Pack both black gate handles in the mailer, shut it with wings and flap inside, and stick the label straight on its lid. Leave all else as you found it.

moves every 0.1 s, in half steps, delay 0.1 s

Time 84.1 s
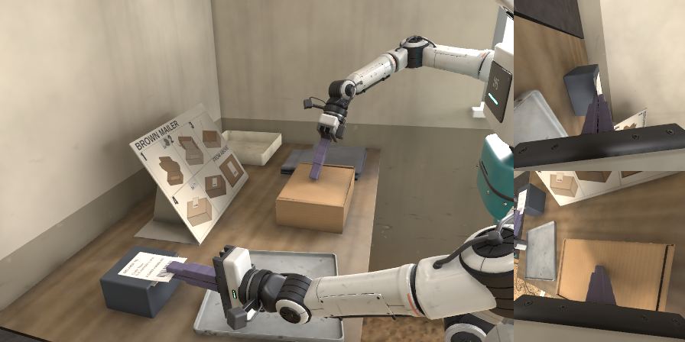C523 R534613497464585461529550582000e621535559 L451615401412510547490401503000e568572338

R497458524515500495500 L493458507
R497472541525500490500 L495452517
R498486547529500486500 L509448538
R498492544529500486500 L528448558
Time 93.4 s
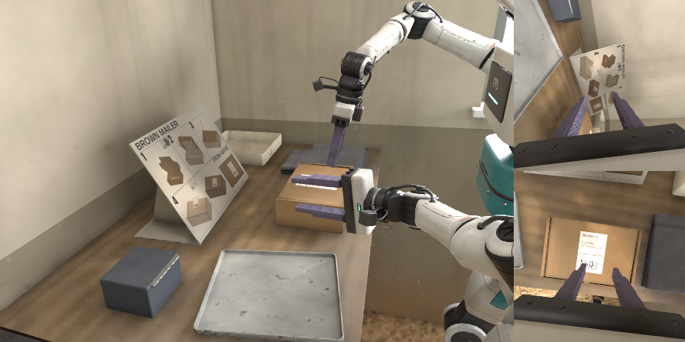C523 R549600499483598506533500594060e614512543 L516597443421514560487401506060e570563331

R544450579
R541452570
R526472546
hold
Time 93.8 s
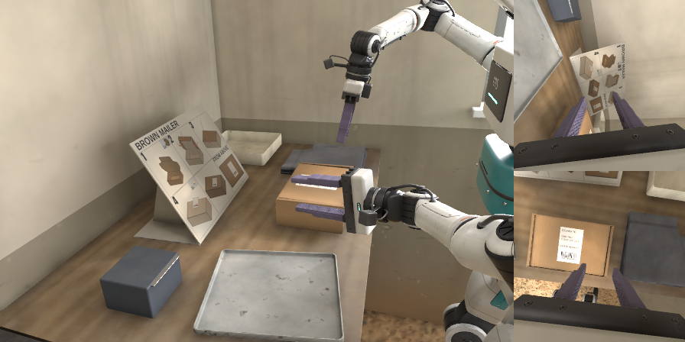C523 R558589516483598505533501594060e630508555 L516597443421514560487401506060e570563331

hold
R499500499
hold
hold
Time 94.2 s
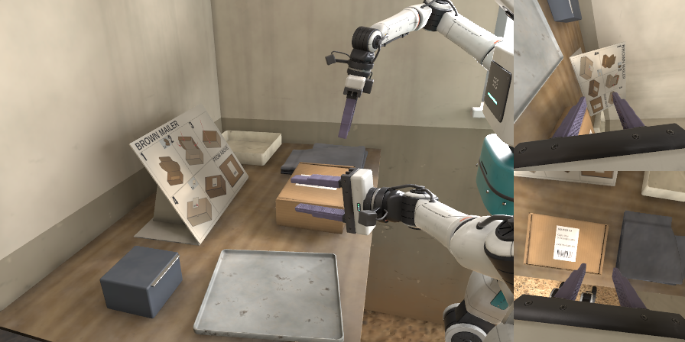C523 R559588518483598506533500594060e632508556 L516597443421514560487401506060e570563331

hold
hold
hold
hold
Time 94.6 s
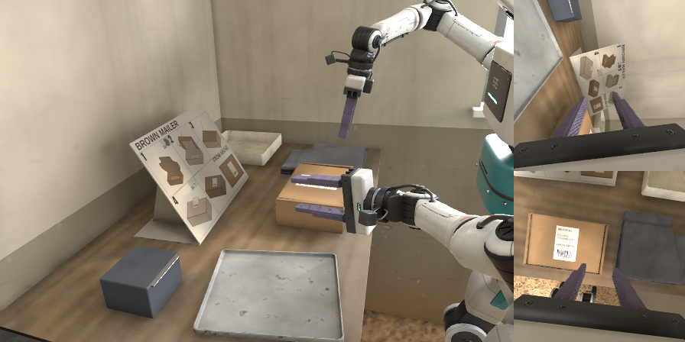C523 R559587518483598506533500594060e632508556 L516597443421514560487401506060e570563331

hold
hold
hold
hold
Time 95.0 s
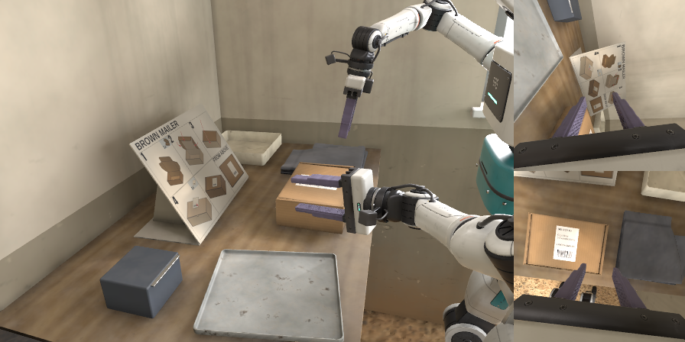C523 R559588518483598506533500594060e632508556 L516597443421514560487401506060e570563331

done
